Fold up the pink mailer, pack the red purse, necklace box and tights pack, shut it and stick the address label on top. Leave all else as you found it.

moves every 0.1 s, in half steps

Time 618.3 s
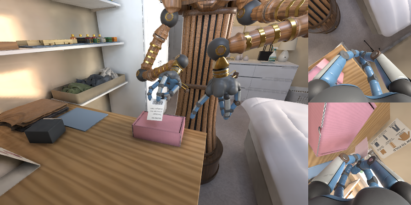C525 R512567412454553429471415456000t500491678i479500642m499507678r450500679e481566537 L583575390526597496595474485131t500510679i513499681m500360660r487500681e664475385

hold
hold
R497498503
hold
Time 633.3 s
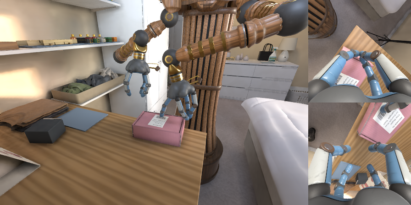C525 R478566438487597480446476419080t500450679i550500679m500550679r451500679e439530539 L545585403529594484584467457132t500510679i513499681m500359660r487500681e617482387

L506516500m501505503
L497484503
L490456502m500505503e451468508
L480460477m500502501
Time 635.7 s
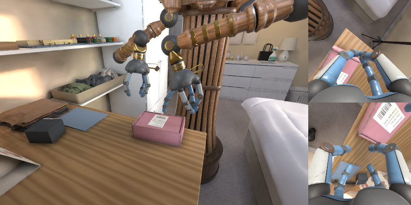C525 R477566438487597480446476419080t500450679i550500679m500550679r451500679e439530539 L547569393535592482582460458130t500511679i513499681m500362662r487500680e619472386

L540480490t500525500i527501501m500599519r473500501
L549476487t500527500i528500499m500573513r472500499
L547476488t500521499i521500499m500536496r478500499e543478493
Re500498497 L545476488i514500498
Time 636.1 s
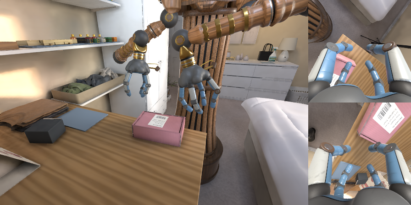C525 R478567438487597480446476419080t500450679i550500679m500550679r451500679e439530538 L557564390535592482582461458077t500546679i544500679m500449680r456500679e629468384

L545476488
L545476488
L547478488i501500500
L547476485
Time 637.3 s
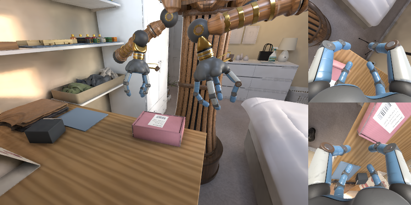C525 R477566438487597480446476419080t500450679i550500679m500550679r451500679e439529539 L570556385535592482582461458079t500550679i550500679m500451679r451500679e645461383

hold
hold
hold
hold
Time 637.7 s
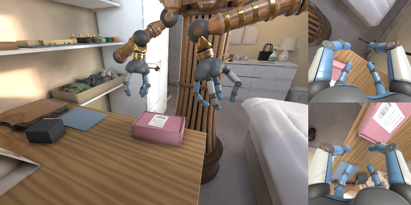C525 R477566438487597480446476419080t500450679i550500679m500550679r451500679e439529539 L570556385535592482582460458079t500550679i550500679m500451679r451500679e645461383

done
